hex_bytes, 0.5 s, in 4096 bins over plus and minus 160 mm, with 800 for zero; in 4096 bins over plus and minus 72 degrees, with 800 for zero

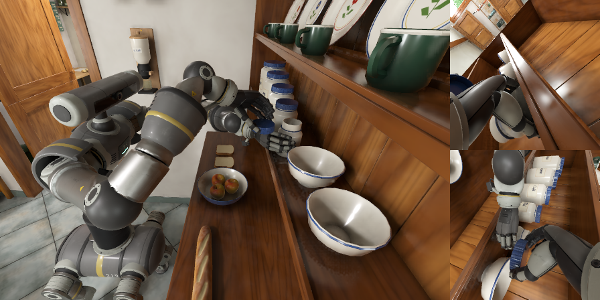R 104 233 502, 68 64 -37, 48 0 88, 54, tips 13 7 105, 18 73 105, 3 73 105, -10 66 102, -23 67 92. L 208 321 563, 100 0 -7, 7 0 100, 73, tips 12 4 104, 17 -81 105, 3 -81 105, -11 -82 102, -24 -79 90. Camera 1559, 1 53 85, 100 -2 0

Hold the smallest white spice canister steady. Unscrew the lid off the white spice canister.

B82382B076E781670A82F7FA7F28067FD80C8007FE80C8068008008008008008007FF80970480080080000080583E7F38007C27F37FF7C18017FF7C58028057B67D7
